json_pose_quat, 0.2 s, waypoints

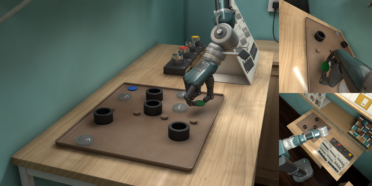R 283 -418 27, 0 -1 -100, 94 -35 1, 19, tips 17 24 107, 17 69 108, 6 45 63, -10 42 56, -22 42 51. Base. Camera 1167 64 494, -71 -58 -39, -62 78 -3
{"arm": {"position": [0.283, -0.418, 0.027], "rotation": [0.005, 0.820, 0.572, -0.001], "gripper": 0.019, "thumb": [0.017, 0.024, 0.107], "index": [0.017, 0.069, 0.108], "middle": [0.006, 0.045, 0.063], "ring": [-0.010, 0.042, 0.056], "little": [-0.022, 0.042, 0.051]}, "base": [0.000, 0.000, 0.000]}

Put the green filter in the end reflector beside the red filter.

{"arm": {"position": [0.270, -0.442, 0.038], "rotation": [0.004, 0.865, 0.502, -0.002], "gripper": 0.003, "thumb": [0.017, 0.031, 0.104], "index": [0.018, 0.062, 0.105], "little": [-0.021, 0.042, 0.051]}}
